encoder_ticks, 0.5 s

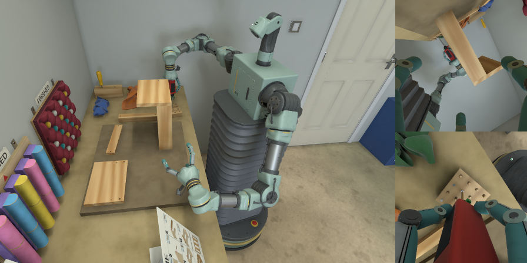R joints 72 87 -77 119 -128 109 76, 329 -466 167, -5 -3 -100, -19 98 -2, 38, tips 0 -23 146, 26 15 146, -24 13 146. L joints 16 30 -6 92 -92 98 -16, 445 144 172, 4 -100 -3, 100 4 1, 128, tips 0 72 146, 62 -36 147, -62 -37 147. Torso joints 427. Base. Camera 653 827 900, -30 -72 -63, -94 33 6
2868,3040,1175,3402,592,3288,2913,38,0,-23,146,26,15,146,-24,13,146,2235,2391,1974,3091,997,3168,1867,128,0,72,146,62,-36,147,-62,-37,147,427,0,0,2048

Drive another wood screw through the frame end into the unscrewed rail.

2869,3040,1175,3402,592,3290,2911,23,0,14,122,-19,-11,110,19,-11,111,2235,2391,1974,3091,997,3168,1867,129,0,72,146,62,-37,147,-62,-37,146,427,0,0,2048
